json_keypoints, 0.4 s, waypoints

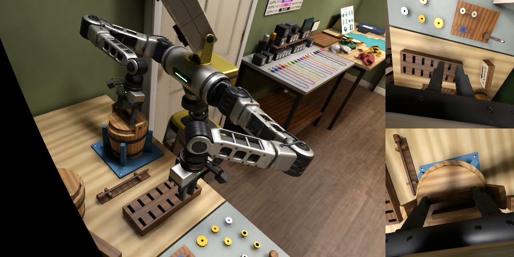R 312 -76 201, 26 3 -96, 10 -99 0, 79. L 360 380 253, 0 0 -100, 99 11 0, 22. Base. Camera 706 707 864, -55 -55 -62, -78 61 14
{"right": {"points": [280.1, -79.4, 316.6, 306.7, -26.3, 201.1, 316.9, -125.2, 200.8]}, "left": {"points": [359.6, 380.1, 373.0, 380.6, 382.1, 253.0, 338.9, 377.7, 253.0]}, "base": [0.0, 0.0, 0.000]}

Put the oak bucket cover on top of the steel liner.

{"right": {"points": [280.7, -78.9, 316.1, 306.8, -18.8, 200.7, 318.4, -131.6, 200.3]}, "left": {"points": [359.3, 380.1, 373.2, 380.3, 382.1, 253.3, 338.6, 377.7, 253.2]}}
